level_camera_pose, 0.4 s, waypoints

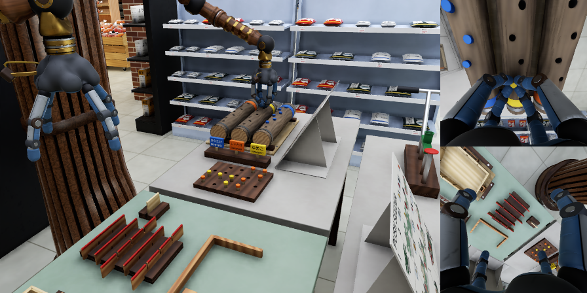R -325 281 707, 0 100 0, 48 0 87, 195, tips 0 -110 179, 109 0 179, 0 109 179, -109 0 179. L 205 499 1611, 0 100 0, -95 0 -31, 10, tips 0 14 179, 15 0 178, 0 -15 178, -15 0 179. Base. Camera 621, -1 41 91, 100 2 0
R419570427500600500548500587195t500500500i500500500m500500500r500500500 L551625653500600500405500469010t500500500i500500500m500500500r500500500 B500500500

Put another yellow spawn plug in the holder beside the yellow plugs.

L551626653500600500405500469000t500492496i489500494m500512493r512500493
